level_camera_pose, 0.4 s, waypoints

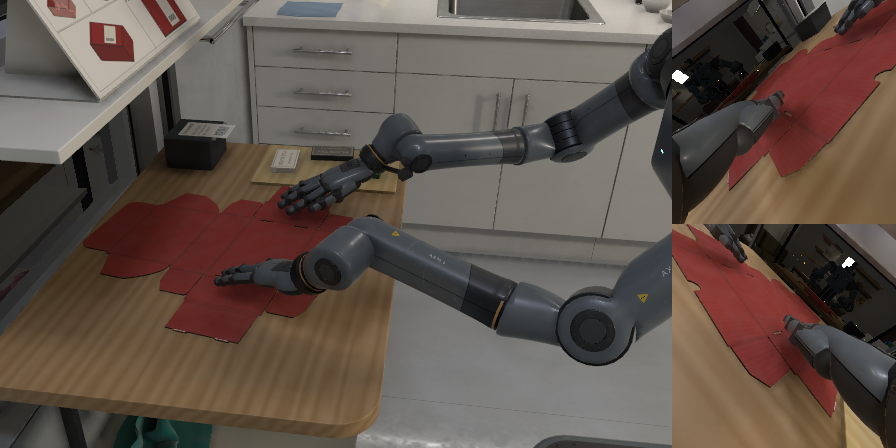R -4 716 1228, -20 98 -3, -96 -20 -18, 27, tips 58 103 74, 33 140 100, 6 153 101, -22 144 97. L -95 714 924, -17 98 12, 79 21 -58, 26, tips 57 -103 74, 33 -139 101, 6 -153 102, -22 -145 97. Base. Camera 1487, 0 51 86, 100 -1 0
R499679557480598497404480482027t500500500i500500500m500500500r500500500 L476679481483598512579521442026t500500500i500500500m500500500r500500500 B500500500

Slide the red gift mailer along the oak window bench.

R499683557480598497404480482027i500503496 L476682481483598512579521442026i500498496m500500499r500501500
